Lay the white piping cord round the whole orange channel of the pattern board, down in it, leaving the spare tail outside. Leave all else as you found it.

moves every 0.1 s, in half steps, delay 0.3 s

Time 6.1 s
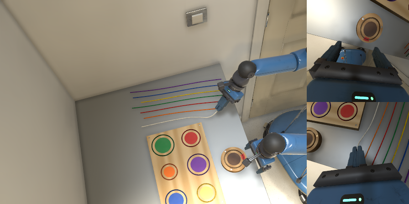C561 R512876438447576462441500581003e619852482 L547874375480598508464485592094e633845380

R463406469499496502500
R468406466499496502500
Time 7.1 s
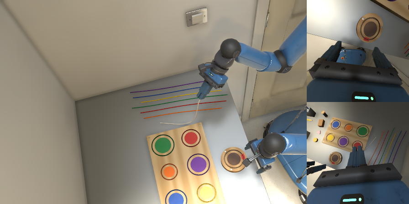C561 R496825428449573456435500576003e579840470 L547874375480598508464485592094e633845380

R480414507498494503500
R482422497499494502500
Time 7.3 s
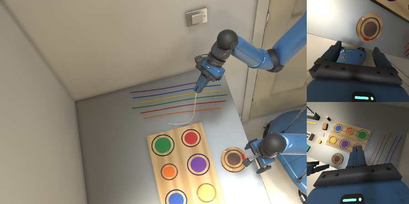C561 R493814429449573454433500575003e570835469 L547874375480598508464485592094e633845380

R484430485499494502500
R482440471498494503500
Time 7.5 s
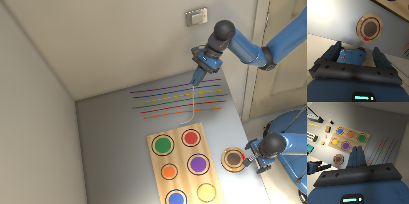C561 R491804430449572453432500573003e563829468 L547874375480598508464485592094e633845380

R480450457498494503500
R473462447498494503500
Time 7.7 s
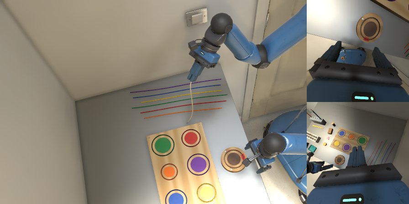C561 R489795428450571451430500571003e557824467 L547874375480598508464485592094e633845380

R465470441498496503500
R452480434496496502500
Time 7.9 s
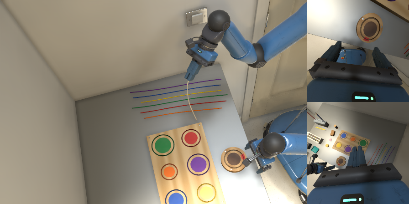C561 R486790423451571449428500569003e553819464 L547874375480598508464485592094e633845380

R443488429496496502500
R436494426498496503500
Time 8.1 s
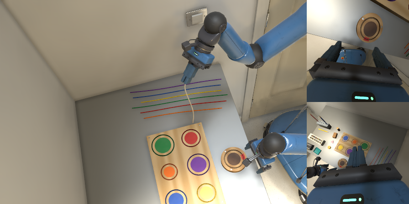C561 R482787416451570448427500568003e551815461 L547874375480598508464485592094e633845380

R433500426498496503500
R435506430498496503500
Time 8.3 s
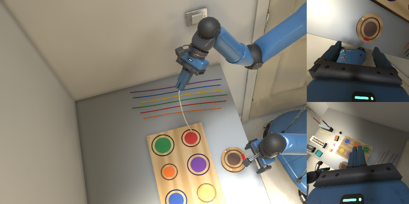C561 R477786410452569446426501567003e549811457 L547874375480598508464485592094e633845380

R440512437498496503500
R450514447
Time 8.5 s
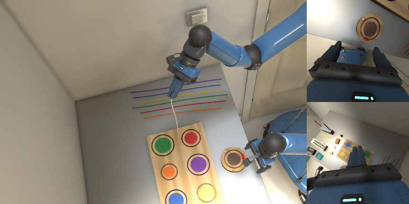C561 R469786402453569445424500565003e547805453 L547874375480598508464485592094e633845380

R459516454499498502500
R469516464499498502500
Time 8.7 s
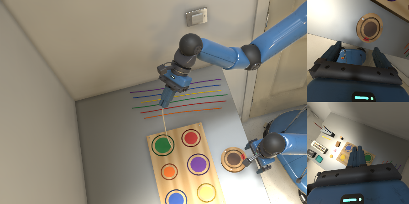C561 R462787394453568444423500564003e545800451 L547874375480598508464485592094e633845380

R478518473499498502500
R484520478
